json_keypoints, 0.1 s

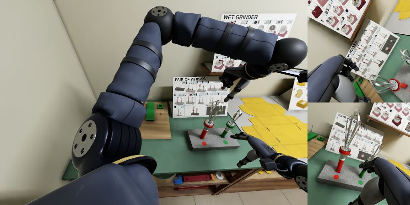R 522 111 190, -8 36 -93, 62 75 24, 96, tips 15 -12 123, 21 106 124, 4 106 125, -13 107 122, -28 104 102. L 540 271 388, -18 18 -97, -71 -70 0, 48, tips 15 -4 124, 15 -89 126, 6 -43 74, -10 -41 64, -21 -39 59. Base. Head 61 42. Camera 90 73 681, 36 65 -67, 88 -48 0
{"right": {"points": [531.5, 67.6, 301.4, 486.1, 67.1, 176.1, 557.9, 154.0, 203.3], "thumb": [14.9, -12.1, 123.1], "index": [21.1, 105.7, 124.2], "middle": [4.0, 106.3, 125.3], "ring": [-12.5, 106.7, 121.6], "little": [-28.1, 104.4, 102.2]}, "left": {"points": [561.4, 249.3, 504.4, 515.8, 247.4, 388.3, 563.8, 295.1, 388.4], "thumb": [14.6, -3.7, 124.3], "index": [14.7, -89.4, 125.7], "middle": [6.1, -43.3, 73.9], "ring": [-10.3, -41.0, 64.2], "little": [-21.5, -39.4, 58.9]}, "base": [0.0, 0.0, 0.000], "head": [1.069, 0.729]}

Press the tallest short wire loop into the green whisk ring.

{"right": {"points": [531.8, 67.8, 300.6, 486.3, 67.2, 175.3, 558.1, 154.2, 202.5], "thumb": [14.9, -12.0, 123.1]}, "left": {"points": [561.9, 249.8, 505.5, 515.8, 248.1, 389.7, 563.8, 295.8, 389.7], "thumb": [15.0, -4.2, 124.2], "index": [14.6, -89.4, 125.7], "middle": [6.1, -43.6, 73.3], "ring": [-10.3, -40.5, 65.4], "little": [-20.9, -39.5, 59.7]}}
